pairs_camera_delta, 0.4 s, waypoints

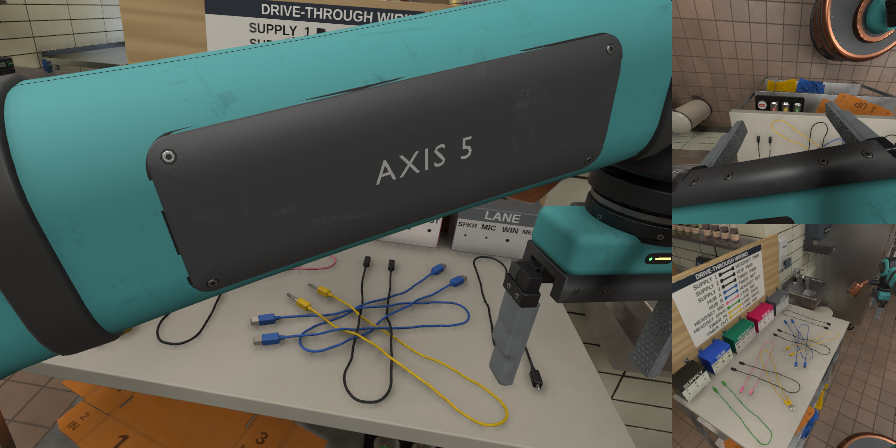R 185 104 328, -6 89 46, -99 0 -14, 110. Base. Camera 490, 6 -89 -46

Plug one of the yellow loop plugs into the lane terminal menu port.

position x=-1 y=+0 z=-1 | base forward=+2 left=-12 turn_left=+0.0
